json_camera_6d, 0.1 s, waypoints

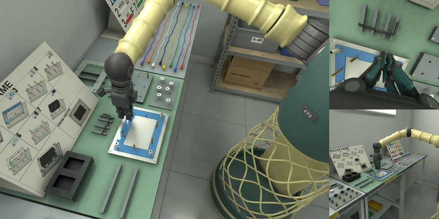R -151 18 818, -6 63 77, 22 -75 63, 5. Base. Camera 1568, 6 -63 -77
{"arm": {"position": [-0.151, 0.018, 0.818], "rotation": [-0.974, -0.207, 0.096, 0.221, -0.748, 0.626], "gripper": 0.005}, "base": [0.000, 0.000, 0.000]}

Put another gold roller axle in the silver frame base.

{"arm": {"position": [-0.151, 0.017, 0.818], "rotation": [-0.974, -0.210, 0.085, 0.216, -0.748, 0.628], "gripper": 0.021}, "base": [0.000, 0.000, 0.000]}
